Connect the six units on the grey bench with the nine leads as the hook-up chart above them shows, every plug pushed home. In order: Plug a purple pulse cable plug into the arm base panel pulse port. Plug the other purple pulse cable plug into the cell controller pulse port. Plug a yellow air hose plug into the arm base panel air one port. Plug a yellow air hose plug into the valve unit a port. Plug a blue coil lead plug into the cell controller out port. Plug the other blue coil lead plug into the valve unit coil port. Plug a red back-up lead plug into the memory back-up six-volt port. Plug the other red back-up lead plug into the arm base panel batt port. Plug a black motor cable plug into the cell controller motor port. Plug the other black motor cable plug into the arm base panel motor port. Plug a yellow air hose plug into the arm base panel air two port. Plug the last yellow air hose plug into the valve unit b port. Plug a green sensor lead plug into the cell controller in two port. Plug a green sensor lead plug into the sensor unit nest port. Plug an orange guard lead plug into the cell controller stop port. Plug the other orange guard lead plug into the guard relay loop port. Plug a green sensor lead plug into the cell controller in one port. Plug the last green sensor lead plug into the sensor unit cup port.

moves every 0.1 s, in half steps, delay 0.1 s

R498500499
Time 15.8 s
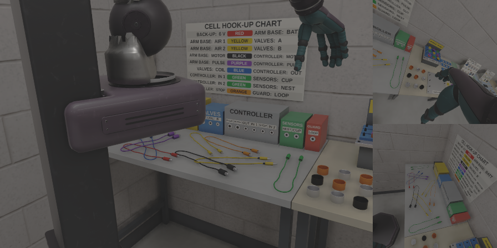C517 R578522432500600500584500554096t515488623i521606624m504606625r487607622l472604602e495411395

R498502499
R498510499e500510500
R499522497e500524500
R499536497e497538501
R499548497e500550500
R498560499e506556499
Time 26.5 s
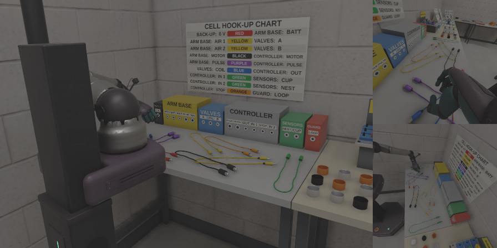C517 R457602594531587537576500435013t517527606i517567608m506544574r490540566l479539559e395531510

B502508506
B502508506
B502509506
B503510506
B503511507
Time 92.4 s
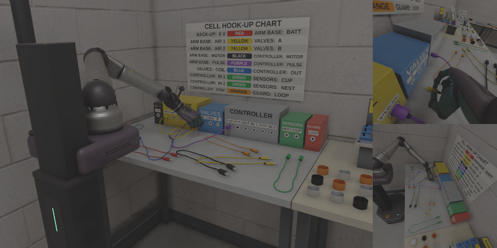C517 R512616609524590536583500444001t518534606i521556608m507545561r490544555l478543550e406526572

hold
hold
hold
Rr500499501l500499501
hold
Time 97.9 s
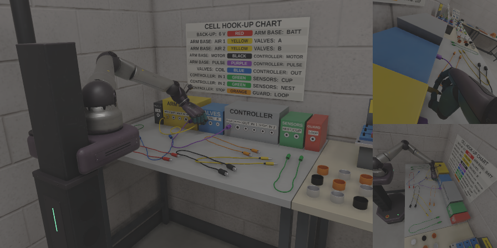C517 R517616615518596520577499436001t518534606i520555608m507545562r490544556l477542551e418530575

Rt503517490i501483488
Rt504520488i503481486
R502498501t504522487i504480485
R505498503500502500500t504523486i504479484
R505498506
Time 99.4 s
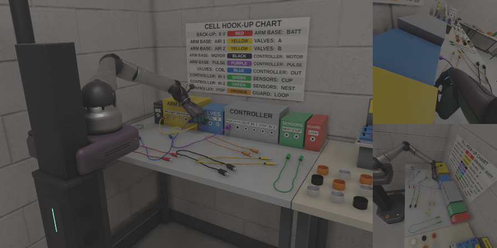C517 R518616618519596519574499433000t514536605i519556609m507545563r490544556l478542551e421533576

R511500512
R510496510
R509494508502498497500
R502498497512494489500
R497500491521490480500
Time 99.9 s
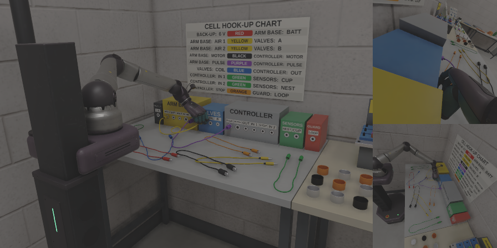C517 R519616619519596520574499433000t514536606i519556609m507545563r490544556l478542551e421533576

R497500491521492483500
hold
hold
R499498494501500498500t504518489i504482487r500500499
Rt503514492i503486491m500500498r500500498l500501499
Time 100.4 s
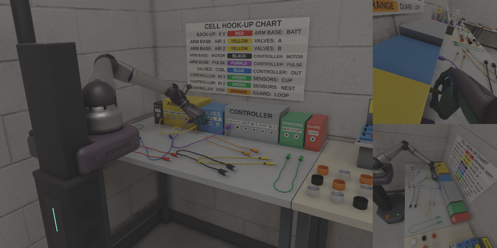C517 R519616619526592530577499436000t516535606i519556609m507545563r490544556l478542551e415533575

Rt502511494i502488493m500500499
R499498494t501505497i501494497r500501500l500500499
R499498494t499500500i500499500m500500501r500500501l500499501
R499496494t499498500i499502500
Rt500496500i500504500
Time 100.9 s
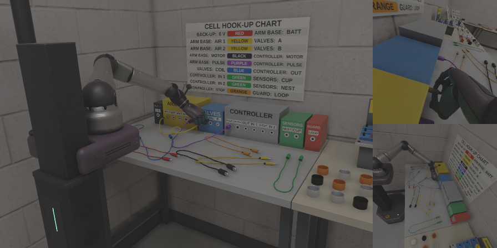C517 R519616618526592530577499436002t516534607i519557610m507545562r490544556l477542551e415533575

R496484492t500492501i499510499m500499504r500499502l501500501
R492466490501498498500t501491501i499509498m500499506r500498505l501498505
R478446480503486499500t502497500i499505499r500499504l501499504
R459434464504470498500t502502499m500500506r500498506l501498506
R431440452506452499500m500500506r500500503
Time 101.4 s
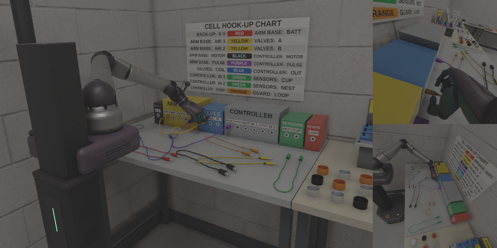C517 R516609616525591532581499441013t517527607i518566608m507544569r490542561l478540555e411525573

R406452442507438497500m500499505l501499504
R389472440507432497500r500500502l500500502
R380486441507428497500
R380506445506426499500m500500501l500500501
R383524448507424500500r500499501
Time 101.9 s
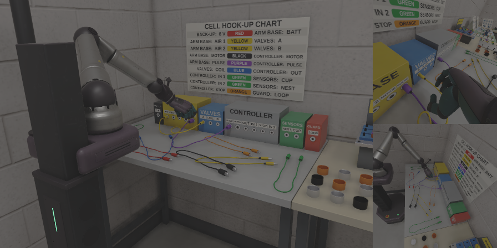C517 R495604606509590543598499482011t518529606i518566608m507543574r490541565l478539559e403500558

R397548455507426500500r500499501
R417572465509432501500
R443582477508446503500r500500501
R466580486505464503500
R482558490e534540538
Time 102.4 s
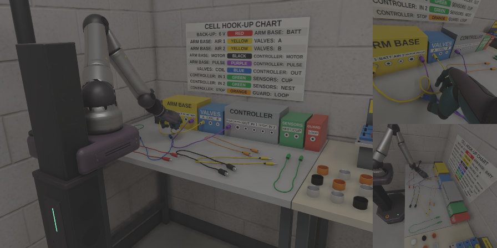C517 R479616599489588546597499524011t518529606i518566608m507543574r490540566l479539560e418495558

R495534494e513530526
Re504514512
hold
R501500498
hold
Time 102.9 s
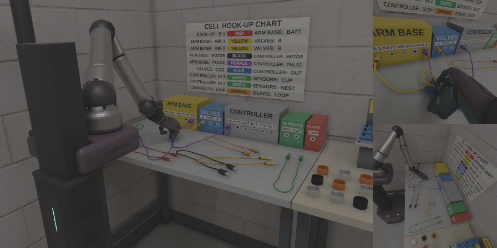C517 R478621599487588546596500527011t518529606i518566608m507543574r490540566l479539560e419499561

hold
R492508502
R488518504500502500500
R493524510
R504524512
R512522514
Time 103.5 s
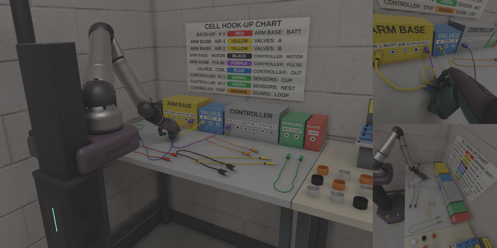C517 R477624600487588546597500526011t518529606i518566608m507543574r490540566l479539560e418502563

R512522514t500505500i501495500
R503520507
R494516501i500495500
R490512498i500495500
Ri499500500
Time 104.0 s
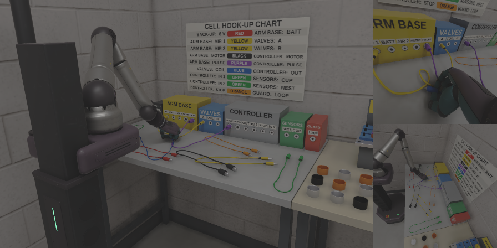C517 R477628602488588546597500526003t518534606i518560608m507543574r490540566l479539560e418506565

Rt500501500i500501500
R498504496t500498500i500499500
Rt500501499i501496499m500500499r500500499l500500499
Rt500504498i501493498m500500497r500500497l501500497
Rt501505497
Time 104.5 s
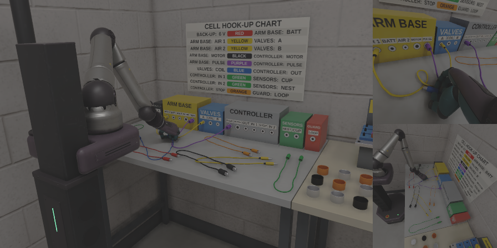C517 R477628602488588547597500526002t518534606i519559607m506543573r490540565l479539559e418506565

Rt501505497i501493497m500500497r500500497
Rt501506497i501493497m500500497r500500497l501500497
Rt500507497i501493497m500500497
Ri501493497m500500497r500500497
Rm500500497r500500497l500500498
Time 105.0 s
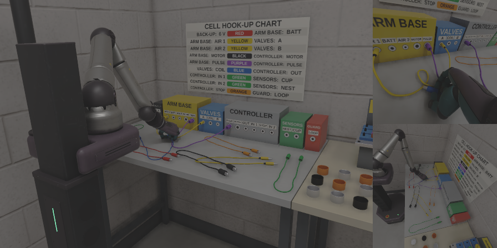C517 R477628602488588546597500526003t518534606i518558607m506544569r490540561l479539555e418506565

R491496489t501510495i502491496m500500497l500501498
R474484475i502490496m500500497r500501499
R472464463502504501500t501511494i502489495l500501500e465466473
R484438460502510501500t501512494r499502500l500501500
R516414463500518500500t501511494m500500499r499501499l500501499
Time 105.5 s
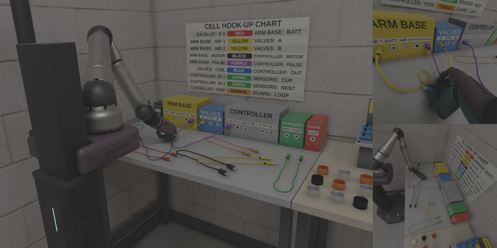C517 R474624598488588547597500524002t518534606i519558608m506544565r490541559l479540553e414502562

R546398469500526500500t500509496i501491496m500501498r500501498
R577396470500532500500r500501498l500501498
R601408468500536500500i502491495
R619432466500538500500m500500499r500501499
R633458463497538501500
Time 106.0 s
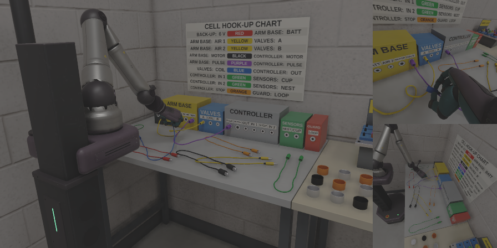C517 R488606592498588548600500504003t518534607i519558608m506545563r490542556l478542551e416488550

R639478461497538501500
R644490461498536499500
R645496460500536500500
R645498460500536500500
R645498460500536500500
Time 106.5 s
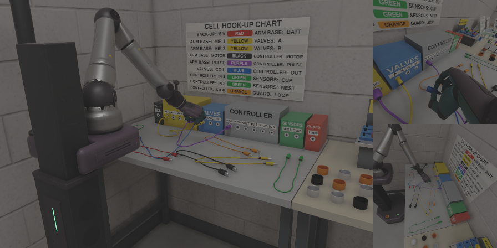C517 R516603585509588546598500479003t518534607i519558608m506545563r490543556l478542551e431489553

R645500460498536499500
R642506460498536499500
R642516460498536499500
R636534463500536500500
R627554469500534500500t501511494
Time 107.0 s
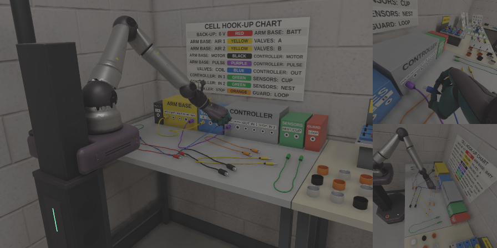C517 R545605578520588542590500456003t518534607i519558608m506545563r490543556l478542551e446499559

R606564481500528500500t501513493i502489493
R580560500500520500500t501515492i502487492
R552544509500512500500t502516491i503485491
R528524509t502518489i502484489
Rt502514492i500487492m500500499r499501499
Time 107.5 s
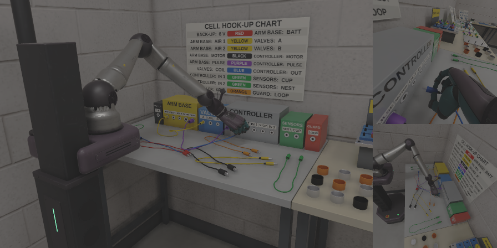C517 R561616577525589539583500444002t518534607i518557608m506545563r490543556l478542551e456514566

Rt501510495i502492496l500500499
Ri501491495
hold
hold
hold
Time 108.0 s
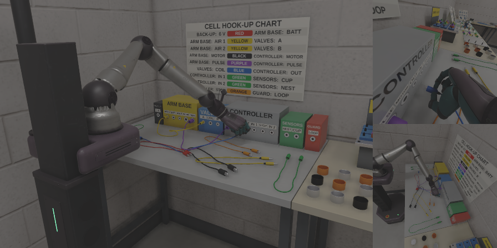C517 R561616577526589538583500444003t518534607i519558608m506545562r489544555l478542550e456515566

hold
hold
hold
hold
R507498507496500502500e507506500
R516496516491500506500
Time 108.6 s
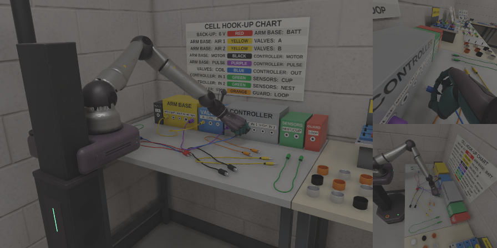C517 R561616577526589538583500444003t518534607i519558608m506545562r489544555l478542550e456515566

R521496522487500508500
R520494521487500508500
R516496516491500506500
R509496511
R506498509
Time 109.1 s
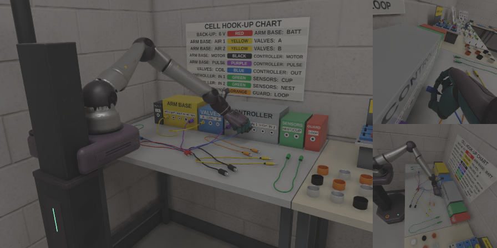C517 R565616581522592532583500444003t518534607i519558608m506545562r489544555l478542550e458518566

R504498508
R505498506
R505498506
R504498505
R504498505
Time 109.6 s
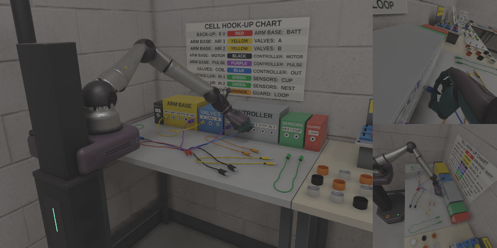C517 R566616583521593531583500444003t518534607i519558608m506545562r489544555l478542550e459519566

R504498505t502512493i501490494m500500501l500500501
Rt503514492i502488493
Rt503516491i502487492
Rt503518489i502485490l501500500
Rt503519488i499482487
